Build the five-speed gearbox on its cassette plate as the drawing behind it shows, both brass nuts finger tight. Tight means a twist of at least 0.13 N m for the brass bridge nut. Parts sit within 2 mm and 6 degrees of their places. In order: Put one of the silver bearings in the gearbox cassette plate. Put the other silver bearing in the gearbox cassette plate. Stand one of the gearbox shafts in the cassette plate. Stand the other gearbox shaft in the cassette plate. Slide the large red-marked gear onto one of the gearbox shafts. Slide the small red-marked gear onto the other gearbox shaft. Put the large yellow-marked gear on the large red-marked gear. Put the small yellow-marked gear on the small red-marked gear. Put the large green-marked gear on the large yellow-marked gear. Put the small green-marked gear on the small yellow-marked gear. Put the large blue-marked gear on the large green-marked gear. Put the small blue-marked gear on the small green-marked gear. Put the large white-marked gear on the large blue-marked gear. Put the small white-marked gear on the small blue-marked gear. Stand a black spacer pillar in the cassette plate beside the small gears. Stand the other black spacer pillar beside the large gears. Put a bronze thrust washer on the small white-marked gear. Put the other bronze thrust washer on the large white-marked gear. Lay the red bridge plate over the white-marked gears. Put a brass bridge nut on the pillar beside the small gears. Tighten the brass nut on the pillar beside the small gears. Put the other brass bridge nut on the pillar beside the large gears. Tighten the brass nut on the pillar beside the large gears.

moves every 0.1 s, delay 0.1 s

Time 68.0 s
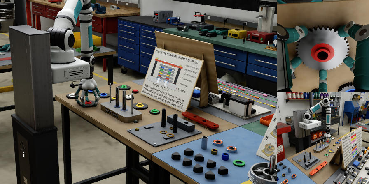C517 R431697829500600500535500594091t500445646i552483646m531543646r469542646l449484646e428533815

R500470499
R500457498
R500447499
R501443499
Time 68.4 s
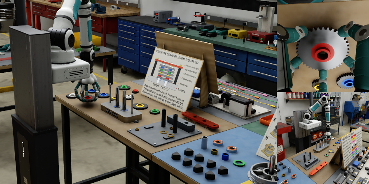C517 R431686829500600500535500594091t500444646i552483646m531543646r469542646l449484646e426524807

R505445497
R512451494
R525461490
R537472484
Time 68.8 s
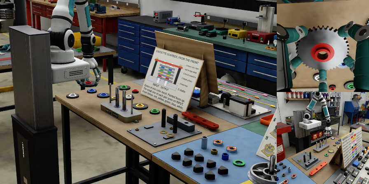C517 R434663828500600500535500594091t500445646i552483646m531543646r469542646l449484646e421509785

R545482478r524469486
R548489474
R547492470499501499500
R544493467
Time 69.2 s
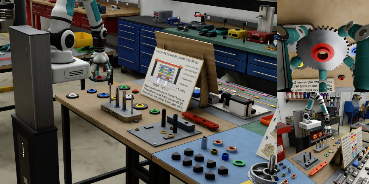C517 R452655819499600500535500594091t500445646i552483646m531543646r469542646l449484646e425505774

R541493464
R539493460
R537493457
R534494456
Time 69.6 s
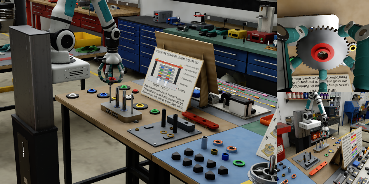C517 R470653804499600500535500593091t500445646i552483646m531543646r470542646l449484646e429505767

R530498461
R526503468
R517509480
R509513491
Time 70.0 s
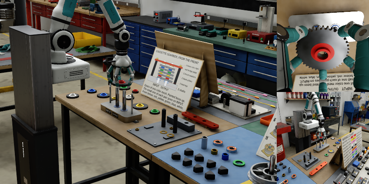C517 R484653788500600500536500593091t500445646i552483646m531543646r470542646l449484646e434505762

R505510497
R502505498
hold
hold
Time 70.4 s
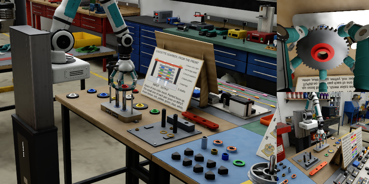C517 R487658785500600500536500593091t500445646i552483646m531543646r470542646l449484646e440507763

hold
hold
R500503499
R500509500
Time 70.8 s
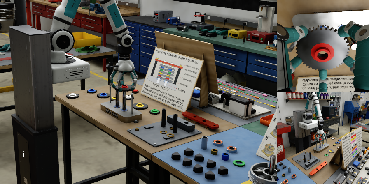C517 R487658785500600500536500593091t500445646i552483646m531543646r470542646l449484646e440507763

R500512500
R500513499
R500522498i462514487r525469486
R499531499
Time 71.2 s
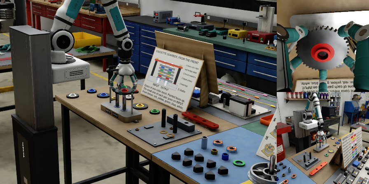C517 R487664786500600499536501593091t500445646i552483646m531543646r470542646l449484646e445510766

R499538499
R500538499
R499530499
R499519499
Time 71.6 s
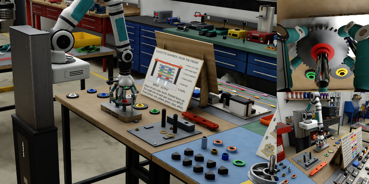C517 R487680786500600499536501593091t500445646i552483646m531543646r470543646l449484646e460520773

R499509499
hold
hold
hold
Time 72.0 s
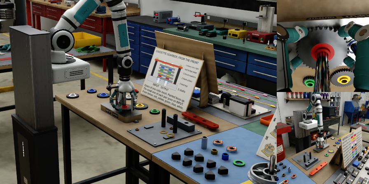C517 R487686786500600499536500593091t500445646i552483646m531543646r470543646l449484646e464525775

R499500499t500521495i470510492m481475491r519476491l530509492
Rt500507499i489504499m493491499r507491499l510503499
Rt500499500i500500501m500500501r500500501l500500501
Ri501500500m501500500r500501500l499500500
Rm500500499r500500499
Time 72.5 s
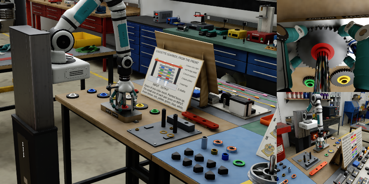C517 R487686786500600499536500593094t500443646i554483647m532544647r469544647l447483647e464525775

Rt500498500i502499499m502503499r498503499l497499499
Rt500495500i505498500m504506500r495506500l494498500
hold
hold
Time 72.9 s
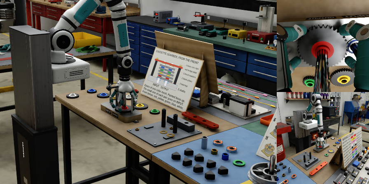C517 R487686786500600499536500593101t500440646i556482646m534547646r466547646l444482646e464525775

Rl499499500
Rt500500501
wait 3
R500489499t500503500i496501500m498497500r502497500l504501500
R500477499t500507500i493502500m496494500r504494500l507502500
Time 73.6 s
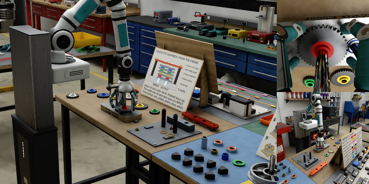C517 R487686786500600499536501593105t500439647i558481647m536549647r465549646l442481646e464525775

R499463498t500510500i490503500m494492500r506491500l510503500
R499453499t500511500i489503500m493491500r507491500l511504500
R500448501t500511500i489503500m493491500r507490500l511504500
R500451505t500511500i489504500m493490500r507490500l511504500
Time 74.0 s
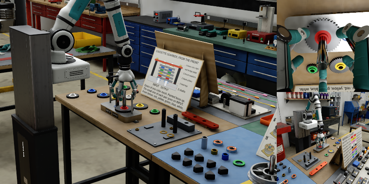C517 R487668786501600500536500593083t500451647i547485647m529540647r471540646l453485646e452514769

R502460517500502501500t500511500i489504500m493490500r507490500l511504500
R504471531500503501500t500506500i490503500m494492500r506492500l510503500
R506483544500503501500t500506500i495502500m497496500r503496500l505501500
R507493551500504500500t500502500i499500500r501499500l501500500
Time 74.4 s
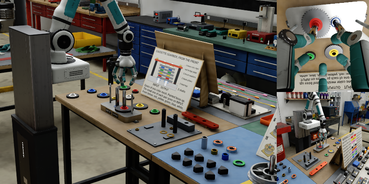C517 R488653796500600500538500592057t500462647i535489647m521529647r479529647l466489647e438507765

R508500553501505500500t500508497i491503497m494492497r505493497l508503497
R507502554501504500500t500502500i499500500m499499500r501499500l501500500
R507502554501504500500t500504498i495502498m497496498r503496498l505502498
R507502553501504500500t500498501i502499501m502503501r498502501l498499501
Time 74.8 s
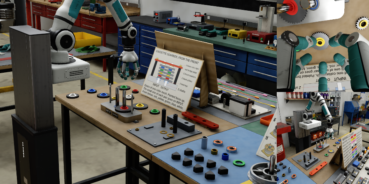C517 R491653820500600499544501590048t500467646i530490646m518525646r482526645l470490645e441511776

R507503553501505500500
R506503553501505500500
R506502553501504500500m501501501r499501501
R507502553501504500500
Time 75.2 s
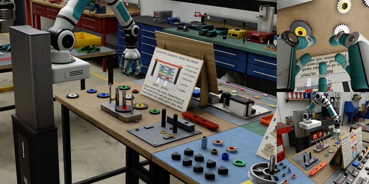C517 R494654844500600499551501586051t500466646i532489646m520527646r480527646l468490646e446518788

R507502553501504500500
R507502553501504500500
R507502553501505500500
R507503552501505500500
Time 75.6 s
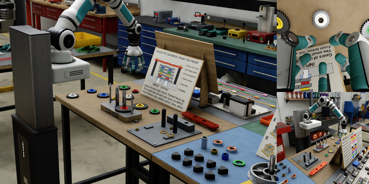C517 R497656868500600499556501583052t500466646i532489646m520528647r480527647l468490646e449529801

R506507549501504500500
R505513542501503499500
R503524527501502499500
R502534513
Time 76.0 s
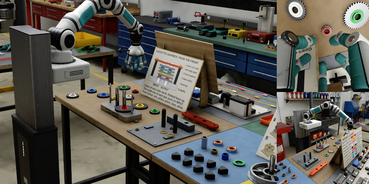C517 R500661889500600499561501579052t500466646i532489646m520528647r480527647l468490646e451545813

R501543503
R500545499501500500500
R500536498
R500522498
